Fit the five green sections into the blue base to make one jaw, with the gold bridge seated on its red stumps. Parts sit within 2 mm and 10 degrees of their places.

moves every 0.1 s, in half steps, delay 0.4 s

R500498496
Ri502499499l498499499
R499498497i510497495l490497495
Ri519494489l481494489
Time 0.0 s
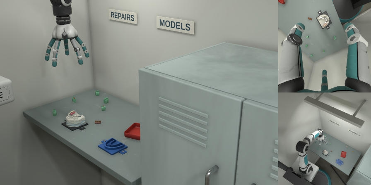C522 R421604615500600500426500567158t500410647i585472647m553573647r447573647l415472647e374485544

Ri518494489l482494489
Ri516495489l484495489
Ri512496490l488496490
hold
Ri505499496l495499496
hold
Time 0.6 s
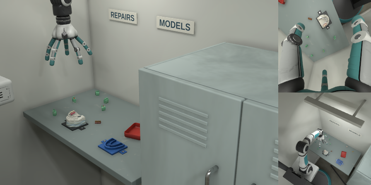C522 R421604615500600500426500567158t500410647i603467637m553573647r447573647l397467637e374485544

R499502497500502500500t500504500i501500500m498497500r502497500l499500500
R498508496500508500500t500507500m496494500r504494500
R493522496500524500500t500510500m494492500r506492500
R486538496500542500500t500511500m494491500r506491500
R479552499501560498500t500509500m494491500r506491500
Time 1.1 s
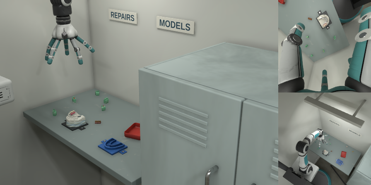C522 R421604615500600500426500567158t500410647i613464629m553573647r447573647l387464629e374485544

R473558498503574499500t500507500m494491500r506491500
R471560498502582501500t500505500m493491500r507491500
R471560498500586500500t500505500m493491500r507491500
R472558499500586500500t500506500m493491500r507491500
R473558498502584501500t500507500m493491500r507491500
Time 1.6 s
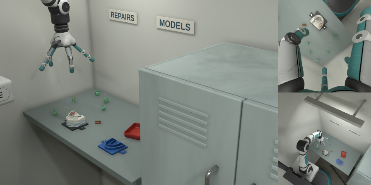C522 R417614615500600500456501590133t500425647i613464629m544560647r456560647l387464629e376486547

R472560496502584501500t500508500m493491500r507491500
R471560498500584500500t500508500m493491500r507491500
R471558498500584500500t500509500m493490500r507490500
R472558499501586498500t500509500m493490500r507490500
R473560498503580499500t500509500m493490500r507490500
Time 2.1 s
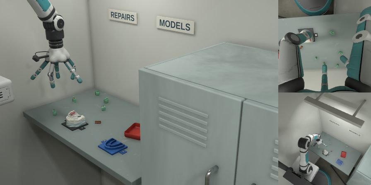C522 R409633615500600500540500592103t500435647i613464629m533546647r467546647l387464629e379491558

R476560497502570501500t500509500m493490500r507490500
R483558497500552500500t500510500m493490500r507490500
R491554499500530500500t500511500m493490500r507490500
R495542497502514501500t500511499m493490499r507490499
R498524496t500511499m496495499r504495499
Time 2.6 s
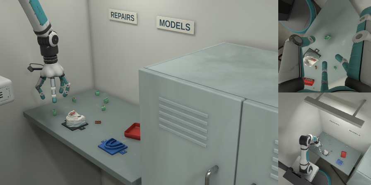C522 R401650615500600500592500540071t500449647i613464629m523532647r477532647l387464629e380499569

R499510497t500511500m496495500r504495500
Rt500512500m498497500r502497500
Rt500511500
Rt500504498m497496498r503496498
Rt500511494i497501502m493490494r507490494l503501502
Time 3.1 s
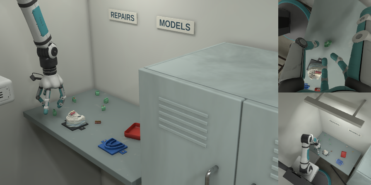C522 R400659616500600500597500526043t500463646i613464629m515521647r485521647l387464629e382504575

Rt500502500i500499500m500501500r500501500l500499500
Rt500503499i500499500m499498499r501498499l500499500
Rt500507497i496501503m497495497r503495497l504501503
Rt500515492i494502505m492488493r508488493l506502505
Rt500496503i501500499m503504502r497504502l499500499
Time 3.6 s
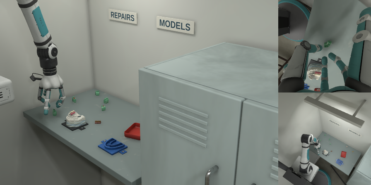C522 R400659616500600500597500526022t500478643i611464631m510514644r490514644l389464631e383505575

R500498496t500496503i504499496m502503502r498503502l496499496
R501496494t500489507i509498492m506510506r494510506l491498492
Ri507498494m504506503l493498494
hold
Ri503499497l497499497
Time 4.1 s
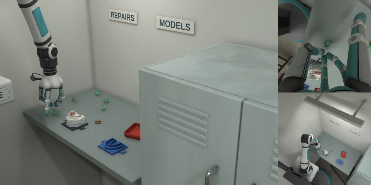C522 R400659616500600500597500526013t500484642i606465635m509511643r491511642l394465635e383505575

Rr499501500
R499498502
R495502511
R493508519
R494520517498502499500
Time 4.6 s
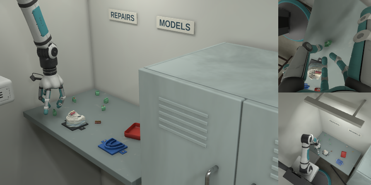C522 R400659615500600500597500526030t500477647i613464629m514519647r487518647l387464629e383504575

R495530508
R499534502
R499530497
R500520496
R501510498
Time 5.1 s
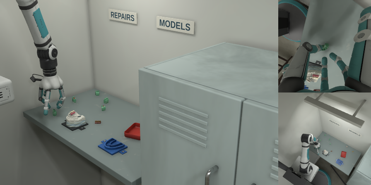C522 R399664619500600499597500525030t500477647i613464629m514519647r486519647l387464629e382508579

R501504498
hold
hold
hold
hold
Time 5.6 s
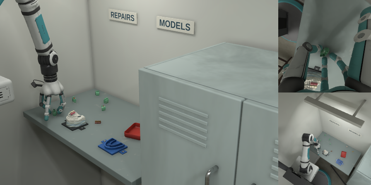C522 R399669619500600499597500525030t500477647i613464629m514519647r486519647l387464629e384512582

Rt500503500m499498500r501498500
Rt500506500m497496500r503496500
hold
Rt500506500m497496500r503496500
Rt500506500m497496500r503496500
Rt500506500m497496500r503496500
Rt500506500m497496500r504495500
Rt500501499r501499499
Rt500505496i499500501m497496497r503496497l501500501
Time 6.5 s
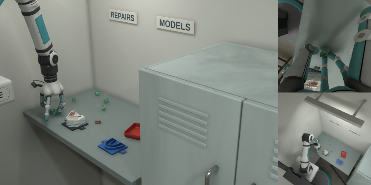C522 R399669619500600499597500525019t500483647i613464629m511515647r489514647l387464629e384512582

Rt500509494i495502505m495493495r505493495l505502505
R499496497t500513493i494502505m494492494r506491494l506502505
R499488497i494502505l506502505
R503476495500502500500t500511494i494502505l506502505
R513456482500512500500i494502505l506502505
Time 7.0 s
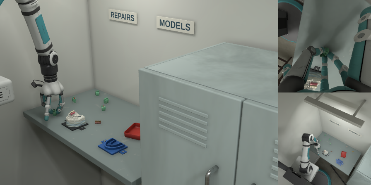C522 R399669619500600499597500525013t500487647i613464629m509512647r491512647l387464629e384512582

R528436466502530501500i494502505l506502505
R551426437502556501500i494502504l506502504
R573428413500578500500
R586442400498590499500
R589458395498596499500i496501502l504501502
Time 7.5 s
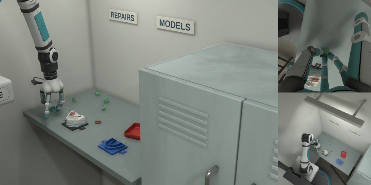C522 R400664618500600499598500522011t500488647i605466636m508512647r492512647l395466636e383508579

R590478393498598499500i495501503m496492495l505501503
R590492393498598499500
R590498393498598499500i496501502l504501502
R592500394498598499500
R592500394499598497500
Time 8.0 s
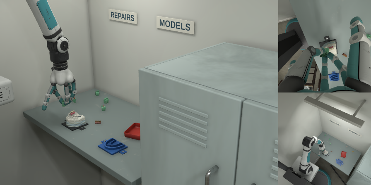C522 R419647596500600500588500453011t500488647i598468641m508512647r492512647l402468641e389495558

R590502393498598499500i498501501l502501501
R590514393498598499500
R590530396498596499500
R585548402498590499500i498501501m495492495r504491495l502501501
R572558415498578499500
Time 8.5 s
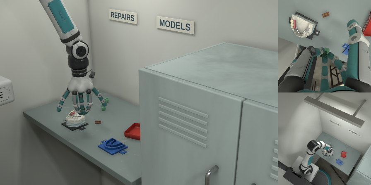C522 R443646568500600500516500401011t500488647i592470644m509512646r492512646l408470644e401494543

R547548444499552497500
R525528471499526497500
R509510489498510499500
R499502497
R497500501
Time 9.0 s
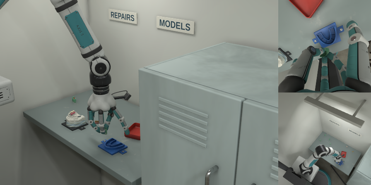C522 R466656542499600500436500423011t500488647i590471645m509512646r492511646l410471645e418504531

hold
hold
hold
hold
R497498501
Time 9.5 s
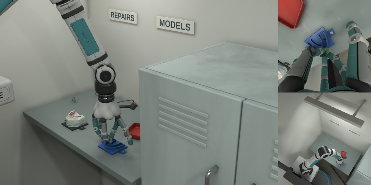C522 R469659538500600500427500431011t500488647i590471645m508512646r491511646l410471645e421507530

hold
R497500501
hold
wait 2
R495500504500498500500
R493502507499496502500
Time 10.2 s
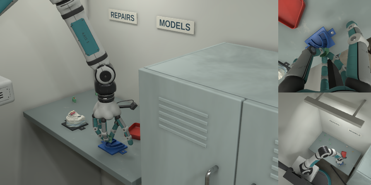C522 R469660539500600500427500431011t500488647i590471645m508512646r491511646l410471645e421507530

R494508506
R496514502499498502500
R498518499
R498520499
R498520499
R498518499
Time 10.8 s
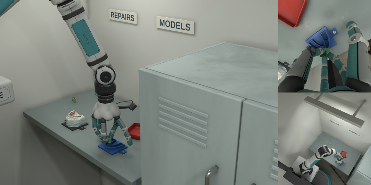C522 R468662540498600499429498430011t500488647i590471645m508512646r491511646l410471645e423509531

R498512499
R498504499
R498504499
hold
Ri499500500m496491495l501500500
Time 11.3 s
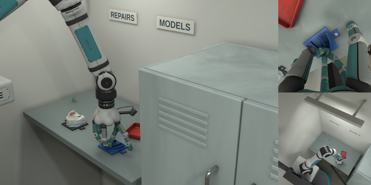C522 R468667540498600499429498430011t500488646i590471645m508512646r491512646l410471645e425512532

hold
hold
R498498499
R498492499
R498486499
R498484499
R497490498
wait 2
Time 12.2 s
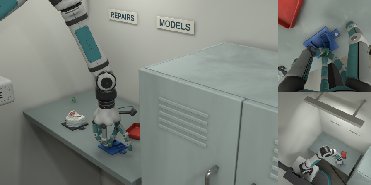C522 R468666540498600499429498430011t500488646i589471645m508512646r491512646l411471645e425511532

hold
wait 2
R501502498501502503500
R501508498
R498512499
R498510499
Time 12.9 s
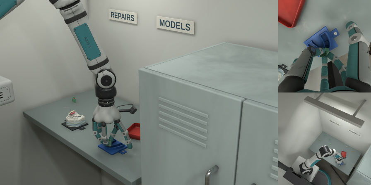C522 R468664540498600499429498430011t500488646i589471645m508512646r491512646l411471645e424511531

R498504499
R498502499
hold
hold
hold
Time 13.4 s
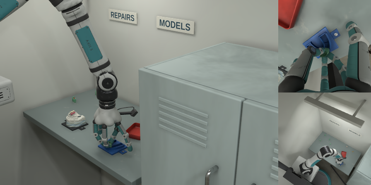C522 R468667540497600499429497430011t500488646i589471645m509512646r491512646l411471645e426513532

hold
R498496499
R498490499
R498486499
R498484499
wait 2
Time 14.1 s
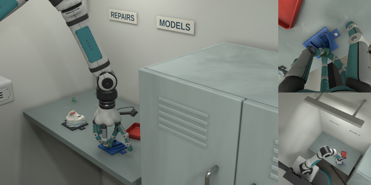C522 R468666540497600499428497430011t500488646i589471645m509512646r491512646l411471645e426512531

R498498499
hold
hold
hold
R498500499
R498504499499498502500
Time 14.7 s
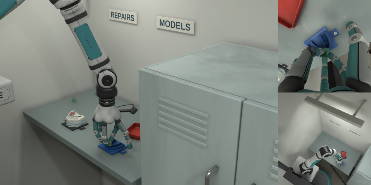C522 R468664540497600499428497430011t500488646i589471645m509512646r491512646l411471645e424511531

R498510499
R498512499
R498510499
R498506499
hold
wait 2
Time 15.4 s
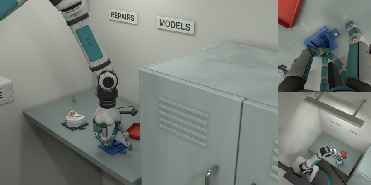C522 R468666540496600499429496430011t500488646i589471645m509512646r491512646l411471645e426512532

hold
hold
R498498499
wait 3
Rt500506497m498494497r503494497
Rt500501500m500499500r500499500
Rt500499500m500501500r500501500
Rm500501500r499501500
Rt500500499m501501500
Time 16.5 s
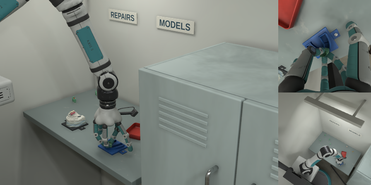C522 R468667540496600499429496430011t500488647i589471645m508511646r491511646l411471645e426513532

Rt500500499m501501500r499501500
Rt500496499m503504500r497503500
Rt500491499i511496494m506508500r496506500l489496494
Rt500490500i513496492m506508500l487496492
Rt500494500i513496492m503504500l487496492
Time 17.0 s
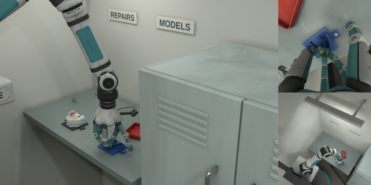C522 R468667540496600499429496430014t500485647i589471645m509513646r490513647l411471645e426513532

Rt500499500i513496491l487496491
Rt500501500m499499500
Ri508497494l492497494
Ri506498495l494498495
R498496499
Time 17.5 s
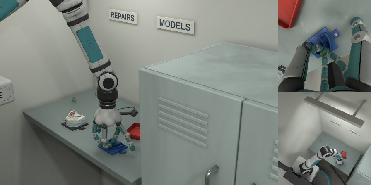C522 R468667540496600499429496430031t500476646i600468639m514520646r487518647l400468639e426513532

hold
hold
hold
R498492499
R498480499
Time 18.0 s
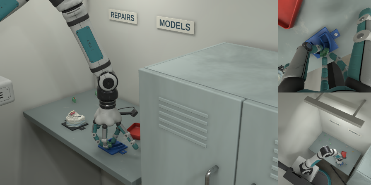C522 R468667540496600499429496430030t500477646i612464630m514519646r486519647l388464630e426513532

R498460499
R497442505500498500500
R494438525501490498500
R488444549501480498500
R483464584501468498500
R479482609502458497500
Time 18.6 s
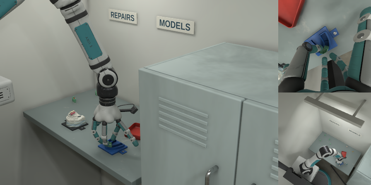C522 R468662540496600499429496430030t500477646i612463630m514519646r486519647l388463630e423510531

R476494622502452497500
R476498626504450498500
R476500626504450498500
R474498625503450495500
R474498625503450495500
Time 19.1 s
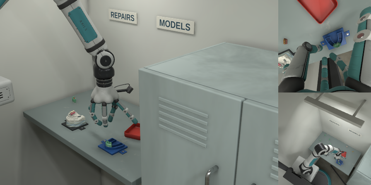C522 R465651557499600499447498415030t500477646i612463629m514519646r486519647l388463630e414502539

R476500626503450495500
R476506626500450496500
R477514625500450496500
R478532611502454497500
R481546594502462497500
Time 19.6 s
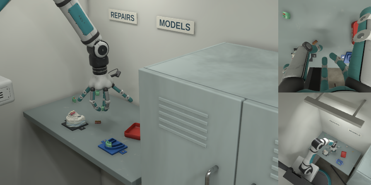C522 R459650591502600500492501400030t500477646i612463629m514519646r486519647l388463630e409505555

R487540563502476497500
R494524532501486498500
R499510509
hold
hold
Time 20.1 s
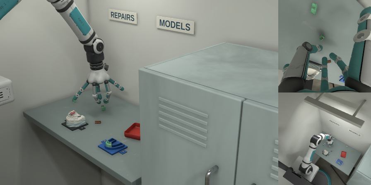C522 R453657623506600502534500406030t500477646i612463629m514519646r486519647l388463630e406517573

hold
R499498497
hold
hold
hold
